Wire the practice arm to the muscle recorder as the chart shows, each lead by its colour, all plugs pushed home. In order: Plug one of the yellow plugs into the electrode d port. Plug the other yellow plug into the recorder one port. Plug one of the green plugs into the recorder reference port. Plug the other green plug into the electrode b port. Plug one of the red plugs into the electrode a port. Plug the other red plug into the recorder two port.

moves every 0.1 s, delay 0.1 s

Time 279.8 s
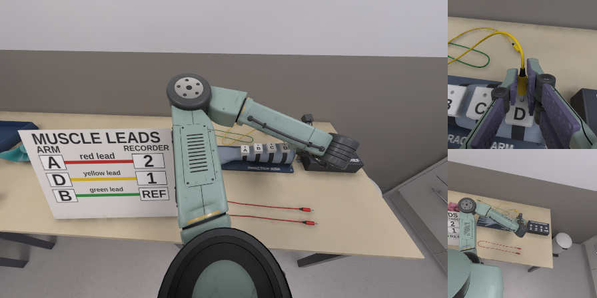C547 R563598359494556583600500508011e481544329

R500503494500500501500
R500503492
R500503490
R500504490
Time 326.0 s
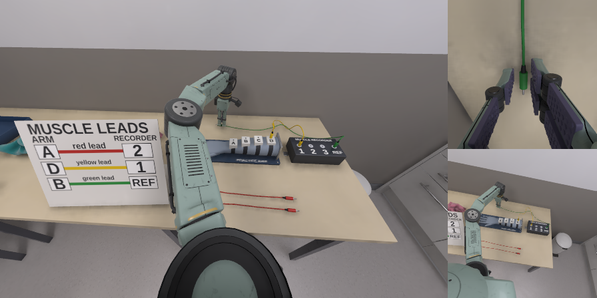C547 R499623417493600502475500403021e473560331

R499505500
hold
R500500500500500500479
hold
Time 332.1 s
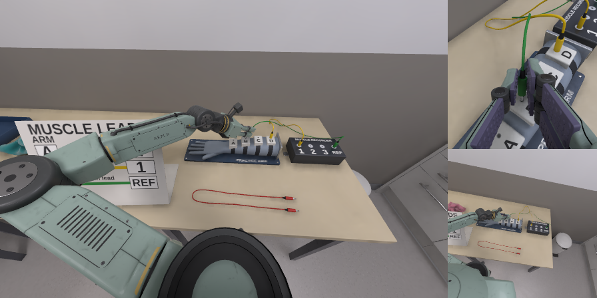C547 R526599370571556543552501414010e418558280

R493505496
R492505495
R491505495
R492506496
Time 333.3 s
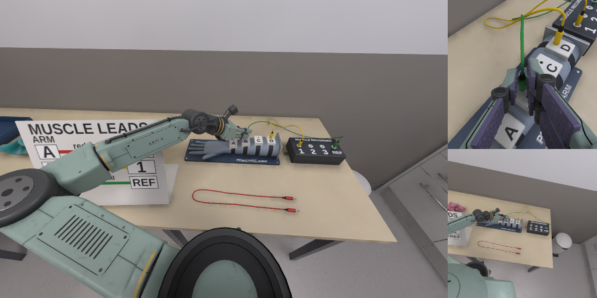C547 R523600368573554542552498414011e416563277

hold
hold
R501508501
R501505501
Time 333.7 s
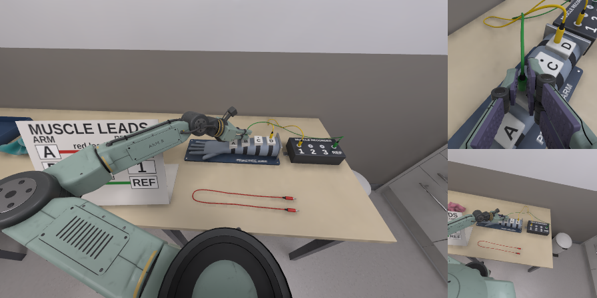C547 R523602368573554543552498415011e416564277

R501504501
hold
hold
R500501500500500500500
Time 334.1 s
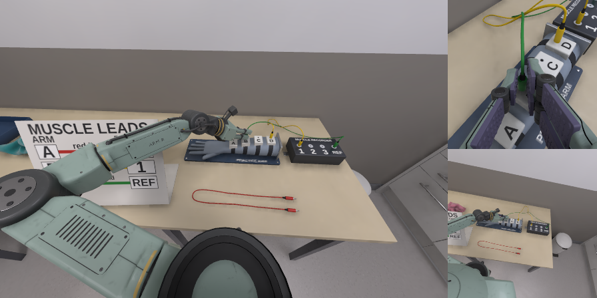C547 R523601368572555542552497414011e416563277

hold
hold
hold
R500500500500500500500
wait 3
R500500500500500500516
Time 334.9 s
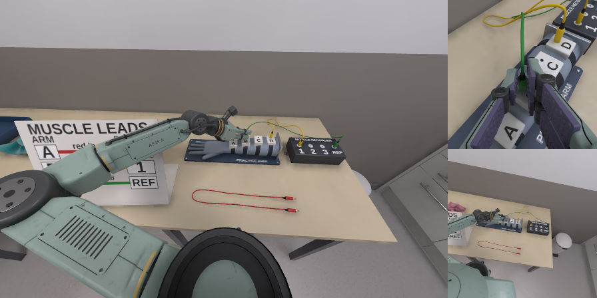C547 R522601368572555542552498414011e416564277

hold
hold
hold
hold
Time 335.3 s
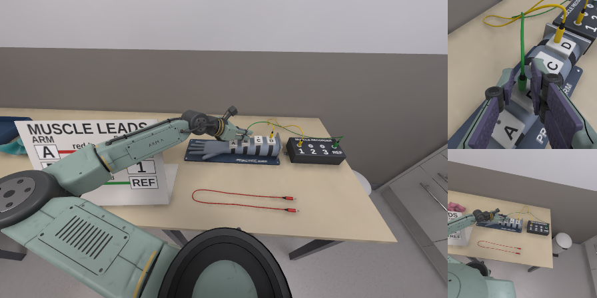C547 R522601368572555542552498414025e416564277

hold
R499499499500500501500
R494496496502502503500
R489491492505505506500
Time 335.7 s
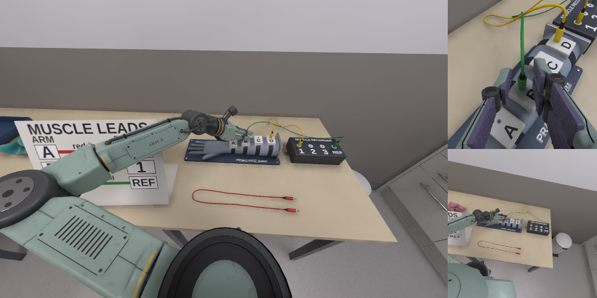C547 R522601367572555542552498414027e416563276

R487486488509508508500
R489483486511510510500
R492484486512511511500
R495486487512511511500
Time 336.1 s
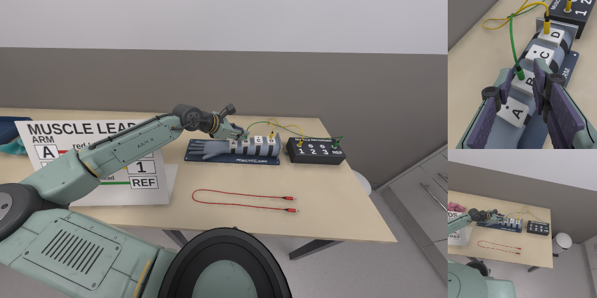C547 R517595362570559542540516410027e414564271

R498488487511512510500
R500488488511512510500
R501489489511512510500
R502491489511512511500e500495498
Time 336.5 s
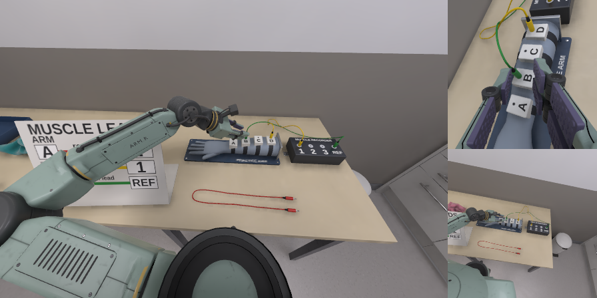C547 R516589357567562540520537409027e413563268

R503492488511512511500e501494499
R504492489511512510500e500494498
R504492490511512510500e501496501
R505493490510512510500e502495503
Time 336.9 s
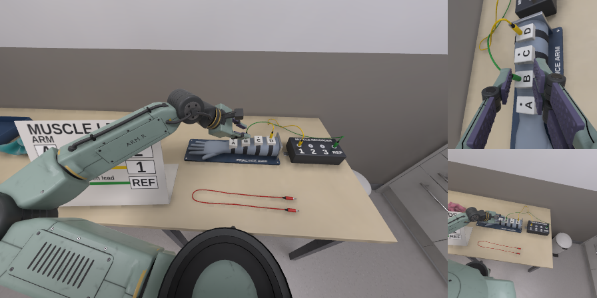C547 R517586352564566539498553415027e413561267

R506493489510512510500
R507494489510513511500
R507495490510513511500
R508495490509513510500
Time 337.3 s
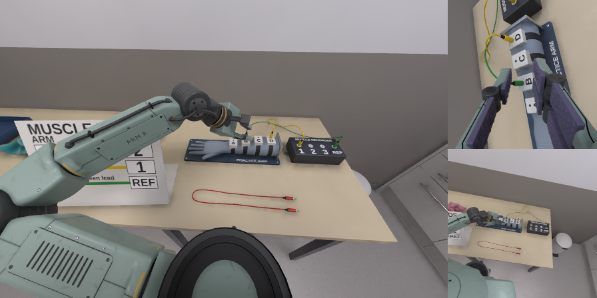C547 R520583348561570538474563427027e414559268

R508495490509514510500
R508495490509514510500
R507496490509513510500
R508496490509514510500
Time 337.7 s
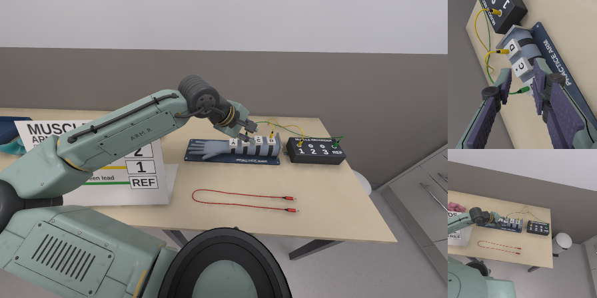C547 R523581343558573536451566444027e415557271

R509497491508514510500e504491508
R509497491508514510500
R509498490508514510500
R509498490508514510500
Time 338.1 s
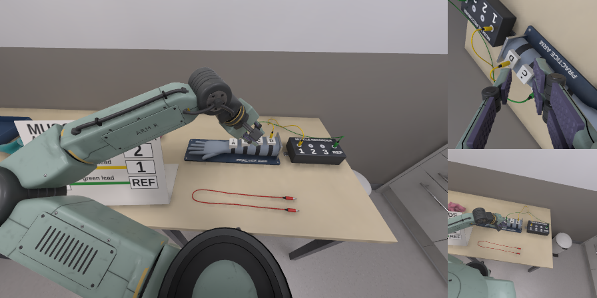C547 R527579339553577534431563464027e417554275

R509498490508515510500
R510498491508515510500
R510499491507515510500
R510499491506515510500e508489512
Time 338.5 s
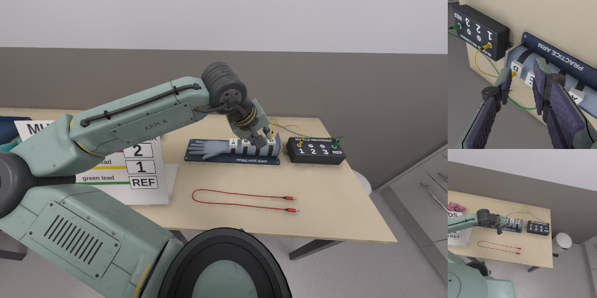C547 R531579335549581533417555488027e420551280

R510499490506515509500
R509500491506515509500
R510501491506516509500
R510501491506516510500
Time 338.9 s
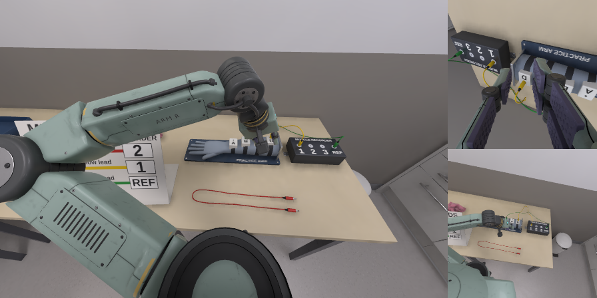C547 R535579331544585530410543512027e423548285

R510502490506516510500
R510502490505515509500
R511503491505516509500e512491513
R510503491504516509500e513490513
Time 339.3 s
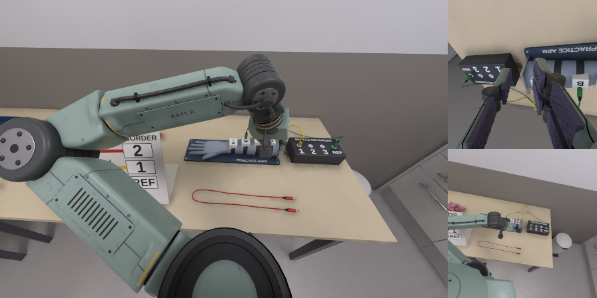C547 R539579327539588527411528536027e428545292

R510504491504516509500e513492514
R510504491504516508500e515493514
R511505491504517509500e516499520
R511506491503517509500e518510528
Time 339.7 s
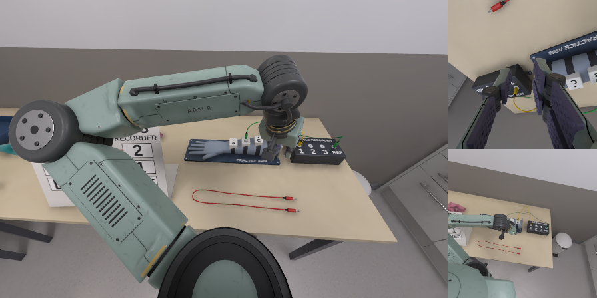C547 R543581323533591524420513559027e434541297

R510507491503517508500e518509525
R510508491503517508500e517502519
R510508490503517509500e518496516
R510509490502516509500e519495515
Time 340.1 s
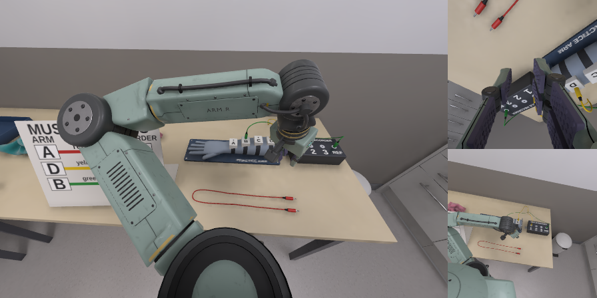C547 R548584319527594521437501578027e441543307

R510510491501517508500e518496514
R510513491501518508500
R510514491501517508500e520505518
R510516490501517508500e524517524
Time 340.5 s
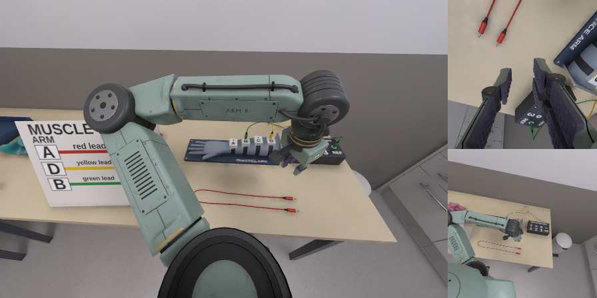C547 R552589315520597517459493591027e450542313

R509517490501517507500e523517522
R508520490500517507500e521509516
R508523490500518508500
R508525491499517507500
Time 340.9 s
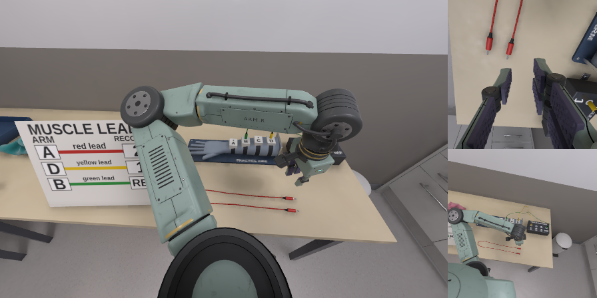C547 R556597311513598513484489598027e459547322

R507523492499515506500
R505520494500512504500
R503515495500508503500
R502511497499505502500
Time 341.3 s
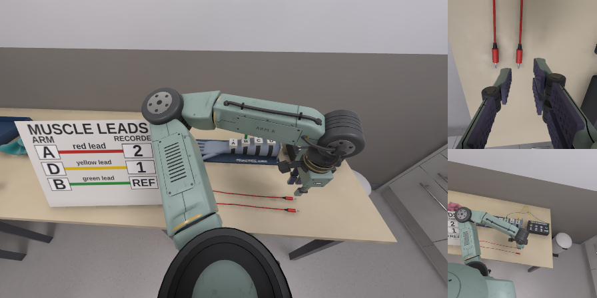C547 R559607308507599511506489599027e467551327

R500505498
hold
R500500500
hold
R499502501500500500494
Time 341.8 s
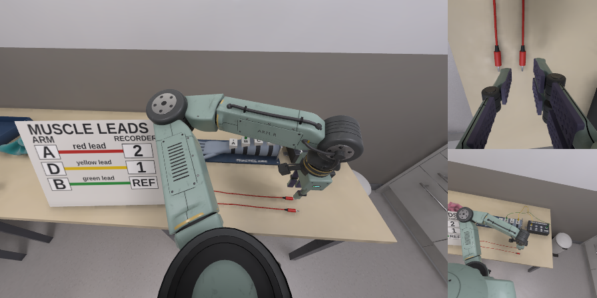C547 R559609307506599510509490599027e469552328

R495510501501501500500
R492520503501501501500e493507499
R494529504e496509500
R497532504
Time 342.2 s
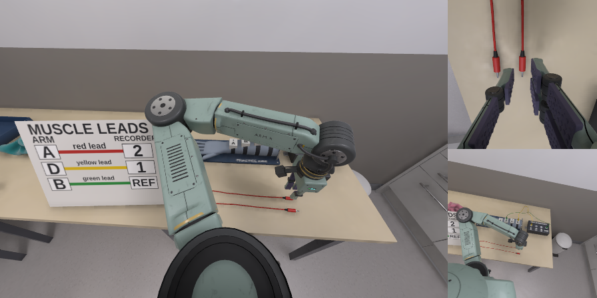C547 R557613308506599510510489599021e467554328

R499528503
R500520502
R500512501
R500505500
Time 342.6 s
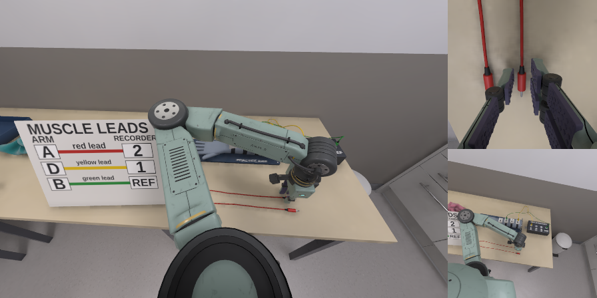C547 R556625309505599510510489599021e466559329

R501501500
hold
R500500501500501500479
hold
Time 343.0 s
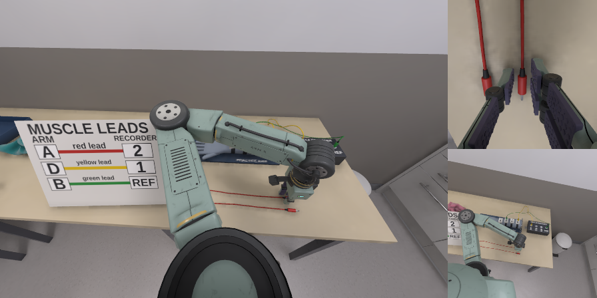C547 R557626309506599510510489599021e467560329

R500500500500500500500
hold
hold
hold
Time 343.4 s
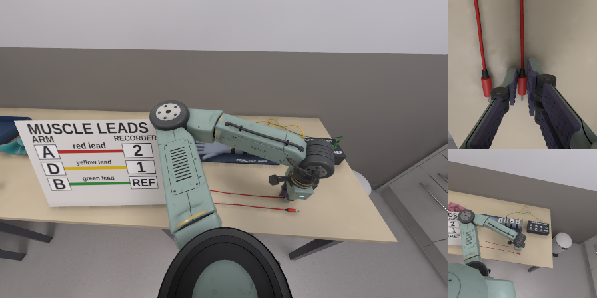C547 R556626309506599510510489599011e467560329

hold
hold
hold
hold
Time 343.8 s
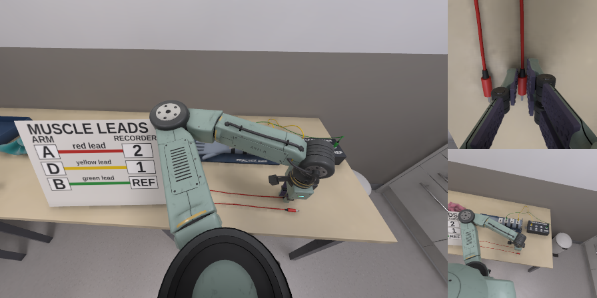C547 R556626309506599510510489599011e467560329

R500488500502502501500
R499474501504504502500
R497459503506507503500e502473494
R496451505507509504500e500468491
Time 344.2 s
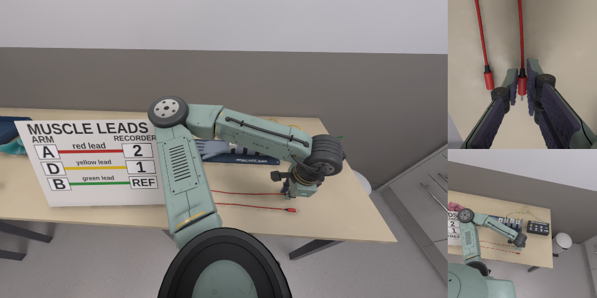C547 R556619309504599514514486598010e467556329

R493446507509510505500e499468489
R490447510510511506500e497472488
R488451513510512507500e495476488
R485453516510513508500e493479487
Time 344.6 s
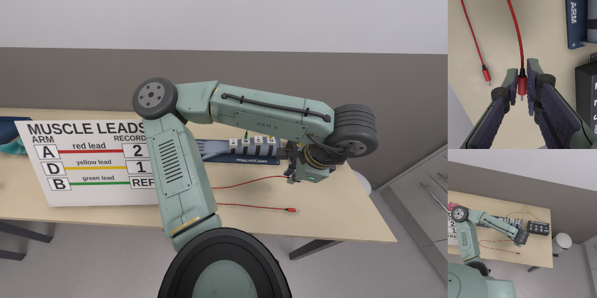C547 R553596313501596527531474592010e466544324

R483458519511513509500
R481464521511513509500
R480471523511512510500
R479475524511512511500
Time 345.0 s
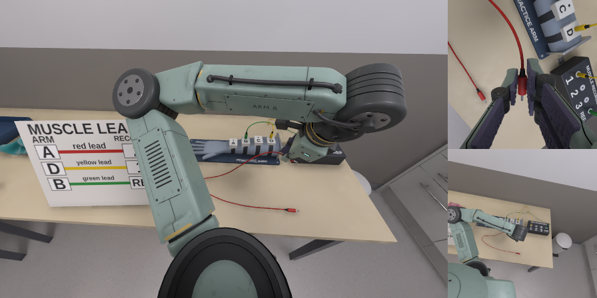C547 R545579321496591542551466579010e462537319

R478480525510512511500
R477486526510512511500
R477491527510511511500e480503488
R476495529510511512500e477496480
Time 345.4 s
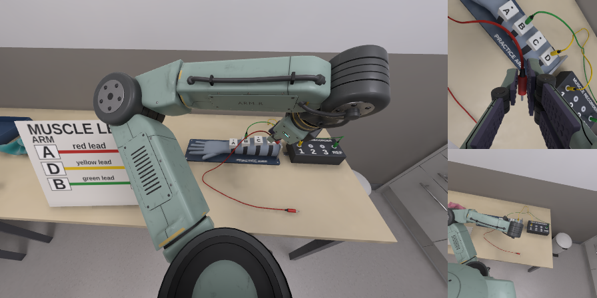C547 R536571332491583556570465563010e455538315

R477500529509511512500e475492476
R476505530509511513500e476498479
R476510532509511513500e479507484
R477516533509510513500
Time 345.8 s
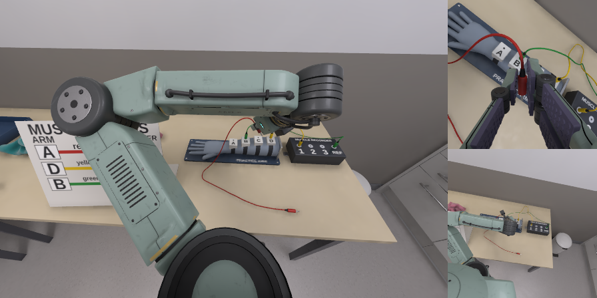C547 R526572345487572568584472546011e445536307

R477523534509510514500e481520493
R478528534508510514500e483522495
R480534534507509514500e486518495
R483537533507508513500e491513496
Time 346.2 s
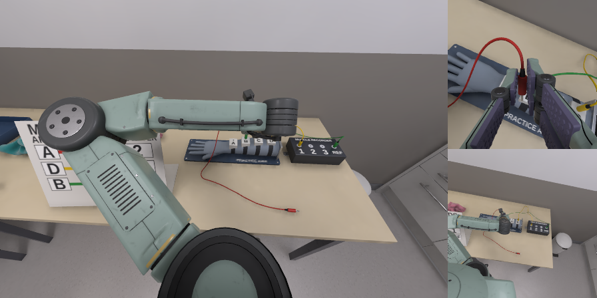C547 R516582360483561578594487531011e437544303

R488534526505506510500e496510500
R492529520504504507500e498508503
R496522513502503504500
R499515508501502502500
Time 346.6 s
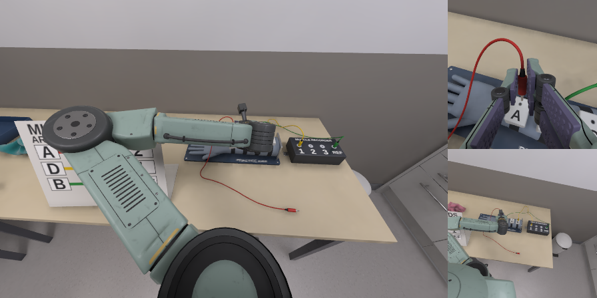C547 R511595371481552583597499523011e435548303

R500508504
hold
R500501500500500500500
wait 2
R500502499
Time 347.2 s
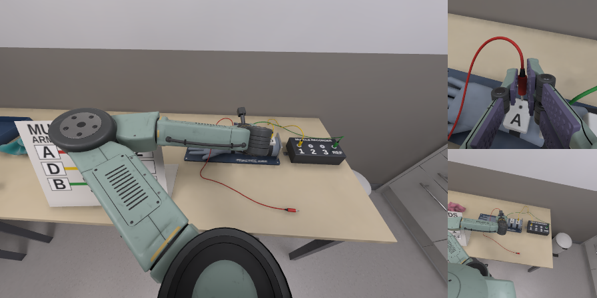C547 R511598372482551584598500522010e435550304

R500504498
R500505498
R499505499
R499505499
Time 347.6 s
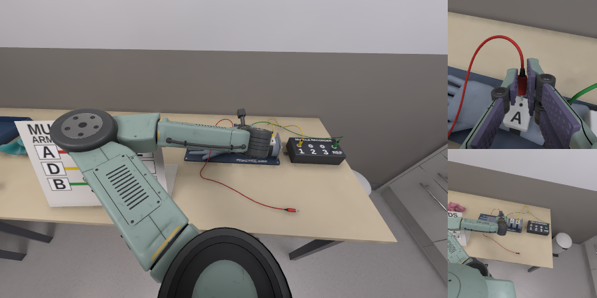C547 R511600372481551584598500522010e435550304

R500506498
R500506499
R500505500
R500505500
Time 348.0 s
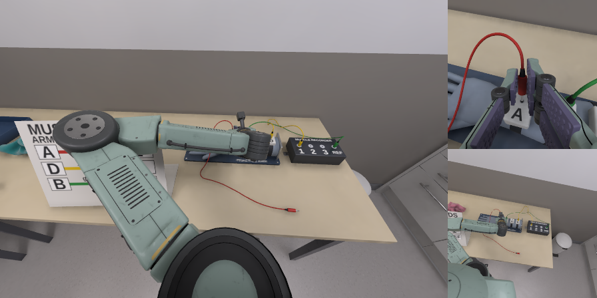C547 R511602371481551584598500522010e435551304

R500505500
R500499500
hold
hold
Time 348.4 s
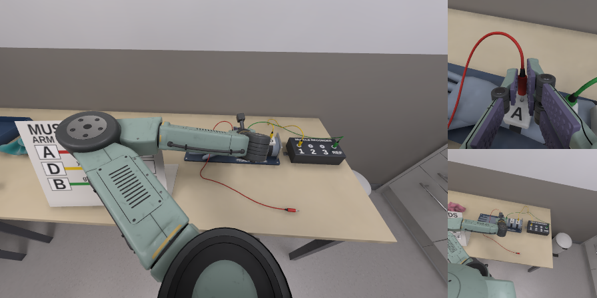C547 R511603371482551584598499522010e435552305

R500500500
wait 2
R500502499
R501504498
R501503497
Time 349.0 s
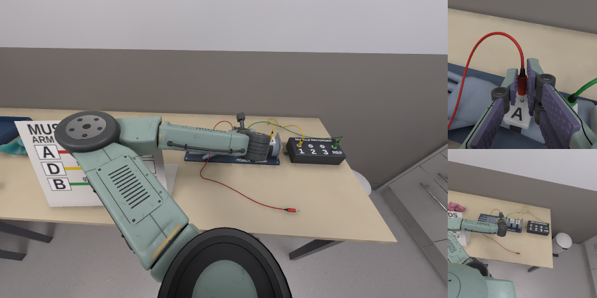C547 R511603371482551584598500522010e435552305

R501503495
R502503493
R502504491
R502504491
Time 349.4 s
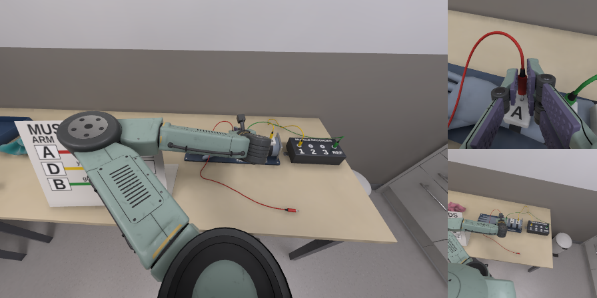C547 R511603370481550585598499522011e435552305

R502504492
hold
R501504497
hold
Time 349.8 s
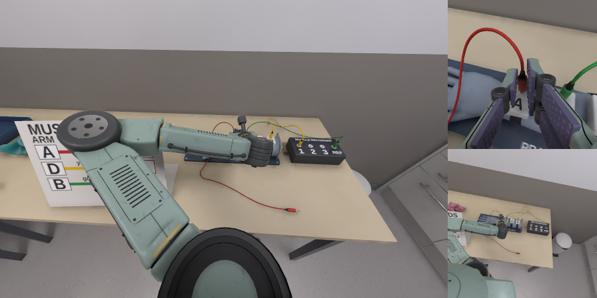C547 R511603368481550584598499522011e435552305

hold
hold
hold
hold
